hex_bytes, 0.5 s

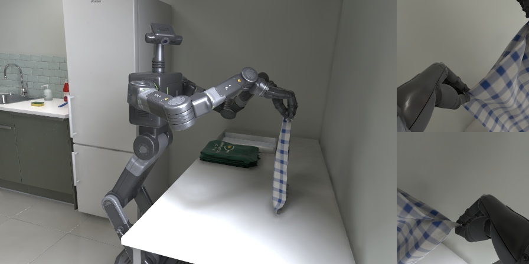R 365 217 1102, 42 90 -4, 90 -43 -10, 0, tips 15 35 126, 20 50 126, 4 50 126, -13 47 122, -28 49 110. L 445 248 1338, 34 90 -27, -71 43 56, 0, tips 14 -36 126, 21 -50 125, 3 -51 126, -12 -47 121, -28 -49 109. Base. Camera 1450, 1 26 96, 100 -4 0

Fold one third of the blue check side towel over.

8735228C08927FF7F5FFF8008008008008008008008008008008008008008008008C6AA68CD7668027FBFFF800800800800800800800800800800800800800800800800800800
